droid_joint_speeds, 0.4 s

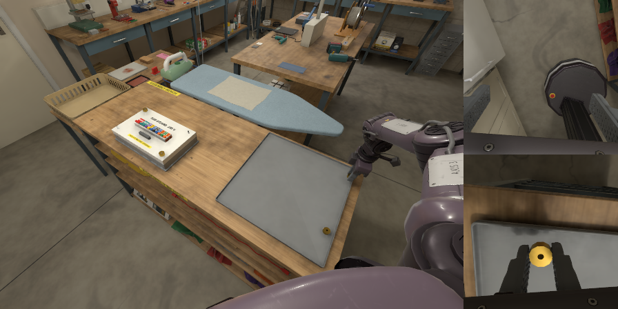R joints 70 63 -116 37 -52 27 30, 406 -667 907, 1 0 -100, -72 70 -1, 23. L joints 4 127 -7 117 -69 32 132, 368 429 1221, 0 0 -100, 22 -98 0, 110. Torso joints 889. Base. Head -21 49. Camera 129 -29 1597, 61 -23 -75, -35 -94 0

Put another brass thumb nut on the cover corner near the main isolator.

[0.78, 0.31, -0.24, 0.44, -0.49, -0.25, -0.15, 1.00, -0.02, 0.01, 0.02, -0.01, 0.00, 0.01, 0.00, 0.00, -0.003, 0.000, 0.000, 0.000, 0.00, 0.00]
